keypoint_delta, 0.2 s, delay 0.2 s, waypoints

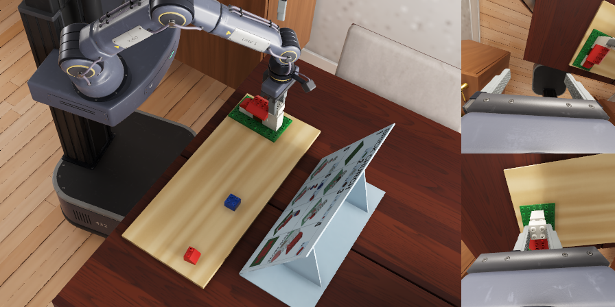R 160 1287 1111, 0 100 1, -59 0 -81, 31. L 190 1145 1365, 0 100 0, -36 0 -93, 110. Base. Camera 1391, 2 81 59, 100 -3 0

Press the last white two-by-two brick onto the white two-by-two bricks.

R502510501481500474517500523 L500500500500500500500500500 B500500500
